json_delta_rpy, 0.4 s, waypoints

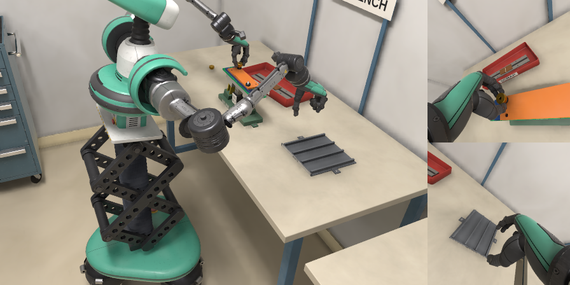R 490 -410 1074, 1 0 -100, 100 -1 1, 65, tips 15 6 125, 24 86 126, 6 87 125, -10 40 66, -21 39 59. L 488 66 1042, 1 1 -100, -95 -31 -1, 20, tips 15 -28 124, 24 -63 126, 6 -62 125, -10 -40 62, -21 -40 56. Base. Camera -279 -1309 1750, 35 73 -58, 91 -41 2

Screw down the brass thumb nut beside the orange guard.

{"right": {"position": {"x": 0.0, "y": -0.1, "z": -0.3}, "thumb": {"thumb_x": 0.1, "thumb_y": -0.6, "thumb_z": 0.0}, "index": {"index_x": 0.0, "index_y": 0.2, "index_z": 0.0}, "middle": {"middle_x": 0.0, "middle_y": 0.2, "middle_z": 0.0}, "ring": {"ring_x": 0.0, "ring_y": 0.0, "ring_z": 0.1}, "little": {"little_x": 0.1, "little_y": 0.1, "little_z": -0.6}}, "left": {"position": {"x": -1.0, "y": -1.0, "z": -0.7}, "rotation": {"roll": -0.2, "pitch": 0.6, "yaw": -46.8}, "grip": 0.05, "thumb": {"thumb_x": 0.9, "thumb_y": -12.5, "thumb_z": -3.5}, "index": {"index_x": -1.7, "index_y": 10.0, "index_z": -3.0}, "middle": {"middle_x": -0.1, "middle_y": 5.5, "middle_z": -2.4}, "ring": {"ring_x": 0.1, "ring_y": -0.4, "ring_z": -4.4}, "little": {"little_x": 0.1, "little_y": 0.0, "little_z": -2.5}}, "base": {"forward": 0.1, "left": -0.1, "turn_left": 0.0}}
